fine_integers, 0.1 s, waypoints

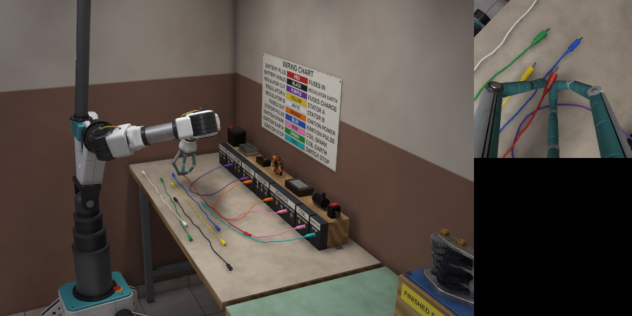R 462 25 58, -4 36 -93, 99 11 0, 5, tips 0 -18 198, 5 2 200, -2 2 199. Base. Camera -430 -2183 997, 44 83 -34, 88 -47 0
46238,2545,5773,-18997,-21199,-3567,464,0,-1821,19826,492,169,20035,-210,175,19906,0,0,0

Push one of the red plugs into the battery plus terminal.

48539,4032,6784,-22597,-17897,-4235,1935,0,-184,19315,-2024,-1150,18726,2015,-1137,18794,16,-6,1
